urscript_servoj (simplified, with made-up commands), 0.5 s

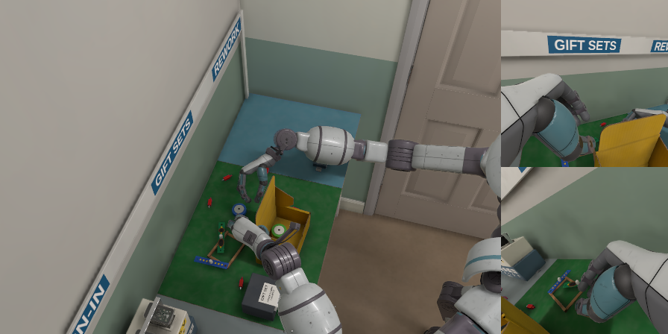R joints 79 16 -36 63 87 -60 11, 904 42 116, -31 77 -56, 93 37 0, 12, tips 21 41 153, 30 75 154, 5 72 155. L joints 74 57 -32 109 66 -54 50, 797 250 304, 22 -58 -78, -97 -7 -23, 30, tips 21 -33 153, 30 -83 154, 6 -84 154. Torso joints 432. Camera 378 973 1686, 30 -53 -79, -90 -43 -5
right: servoj([1.3781, 0.2861, -0.6220, 1.0984, 1.5161, -1.0424, 0.2006])
right: rq_move(228)
right: set_thumb([0.021, 0.041, 0.153])
right: set_index([0.030, 0.075, 0.154])
right: set_middle([0.005, 0.072, 0.155])
left: servoj([1.2902, 1.0012, -0.5534, 1.9107, 1.1434, -0.9456, 0.8806])
left: rq_move(190)
left: set_thumb([0.021, -0.033, 0.153])
left: set_index([0.030, -0.083, 0.154])
left: set_middle([0.006, -0.084, 0.154])
set_torso([0.432])

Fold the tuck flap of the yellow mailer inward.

right: servoj([1.3692, 0.1913, -0.6827, 1.0403, 1.4934, -0.9753, 0.1681])
right: rq_move(255)
right: set_thumb([0.022, 0.052, 0.151])
right: set_index([0.030, 0.068, 0.153])
right: set_middle([0.006, 0.068, 0.153])
left: servoj([1.4394, 0.8242, -0.7005, 2.0316, 0.6994, -1.1874, 1.0657])
left: rq_move(189)
left: set_thumb([0.021, -0.032, 0.153])
left: set_index([0.030, -0.083, 0.155])
left: set_middle([0.006, -0.083, 0.154])
